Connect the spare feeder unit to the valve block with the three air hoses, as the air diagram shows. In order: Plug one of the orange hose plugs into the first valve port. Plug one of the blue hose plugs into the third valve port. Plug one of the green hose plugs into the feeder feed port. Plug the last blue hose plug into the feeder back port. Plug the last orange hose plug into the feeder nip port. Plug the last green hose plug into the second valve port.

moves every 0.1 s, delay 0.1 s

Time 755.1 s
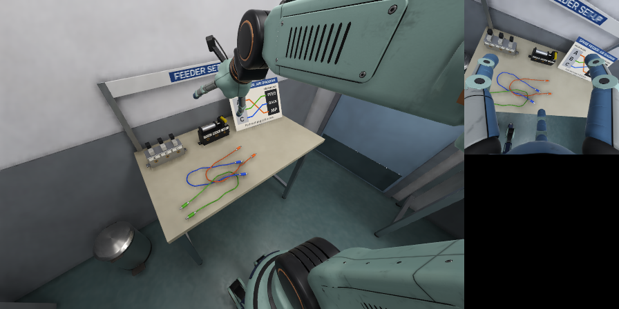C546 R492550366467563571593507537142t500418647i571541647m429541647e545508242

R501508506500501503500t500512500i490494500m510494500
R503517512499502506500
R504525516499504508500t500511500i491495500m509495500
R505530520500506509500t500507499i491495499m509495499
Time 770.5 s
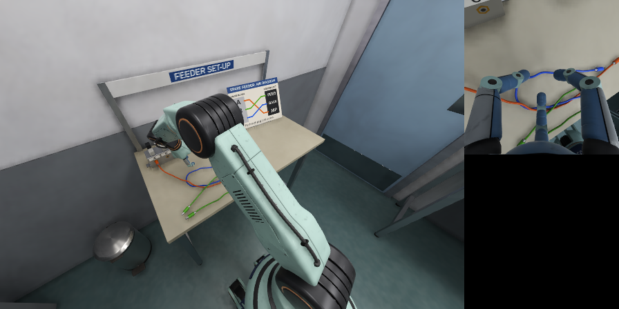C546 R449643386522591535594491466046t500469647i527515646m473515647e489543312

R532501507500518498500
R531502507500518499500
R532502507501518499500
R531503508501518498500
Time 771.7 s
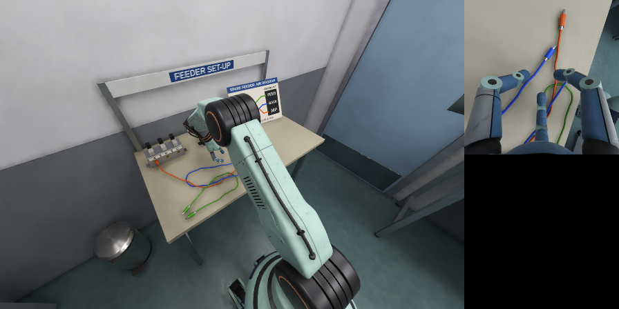C546 R490648395547588508537488408046t500469647i527515646m473515647e499549326

R527514508501517497500
R520515506501514497500
R512515503501510497500
R505510501501506498500
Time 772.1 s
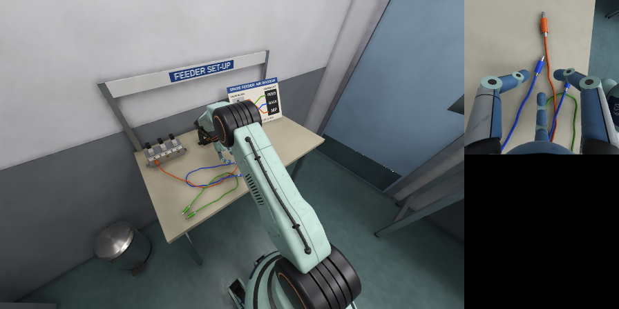C546 R501654398552586497514488402046t500469647i527515646m473515647e502556332

hold
hold
R500500500
R501501500t500505500i496498500m506497499
R506508500500498501500
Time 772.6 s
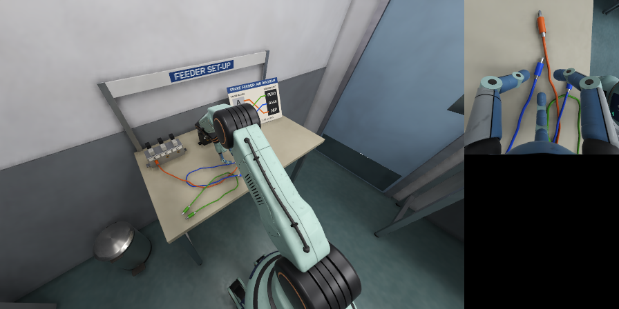C546 R501656398552585496511489401046t500469647i527515646m473515647e502558334

R511515501500497501500t500505500
R511518500500497500500t500505500i496498500m504498500
R508518500500497500500t500505500i496498500m504498500
R504513500500498500500t500505500i496498500m504498500
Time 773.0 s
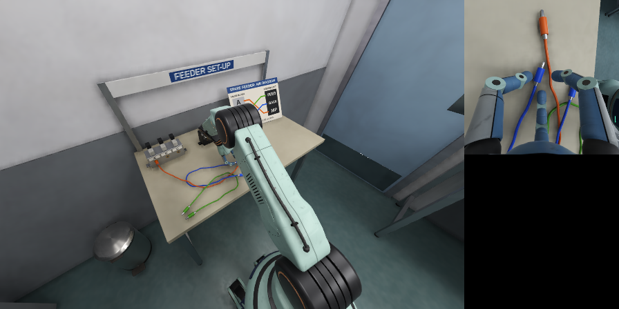C546 R505661398552585498514489402035t500475647i523513646m478512646e503559335

R501508500t500505500i496498500m504498500
R500506500t500505500i496498500m501498501
R500505500t500505500i496498500m500498502
R499505500t500504500i496498500m499497502
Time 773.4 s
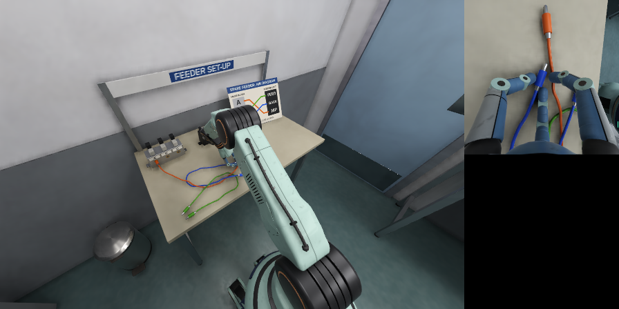C546 R506665398552585499516489402022t500481646i519511646m487510645e503561336

Rt500504500i496498500m497499502
R499505499t500499500i496498500m495499501
R499506499i496498500
Ri496498500
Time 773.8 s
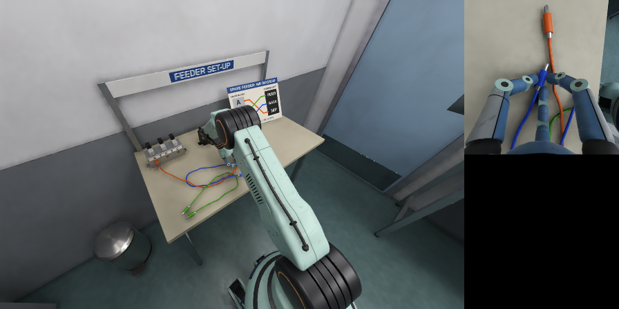C546 R506665398552585499516489402015t500485646i514509646m489510645e503561336

R499506499i500499500m495499502
Rt500510496i487492492m509491495
Rt500521488i474484480m522484484
Rt500529481i466480469m530479473
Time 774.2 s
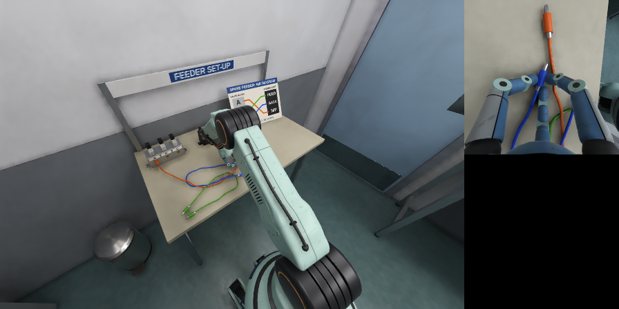C546 R505665398552585499516489402013t500485645i512507646m490510644e503561336

Rt500528482
Ri474479473
R500502499m527480475
R500498499
